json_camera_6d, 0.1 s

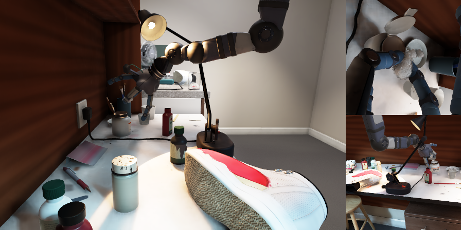R -169 -55 817, -71 57 42, 25 -34 90, 1, tips 0 -9 145, 90 0 145, 1 8 143, -90 0 145. Base. Camera 1033, 2 -97 -24
{"arm": {"position": [-0.169, -0.055, 0.817], "rotation": [-0.660, -0.745, -0.099, 0.254, -0.344, 0.904], "gripper": 0.001, "thumb": [0.000, -0.009, 0.145], "index": [0.090, 0.000, 0.145], "middle": [0.001, 0.008, 0.143], "ring": [-0.090, 0.000, 0.145]}, "base": [0.000, 0.000, 0.000]}

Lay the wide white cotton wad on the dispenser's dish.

{"arm": {"position": [-0.179, -0.048, 0.821], "rotation": [-0.659, -0.745, -0.099, 0.254, -0.344, 0.904], "gripper": 0.000, "thumb": [0.000, -0.004, 0.142], "index": [0.090, 0.000, 0.145], "middle": [0.000, 0.000, 0.139], "ring": [-0.090, 0.000, 0.145]}, "base": [0.000, 0.000, 0.000]}
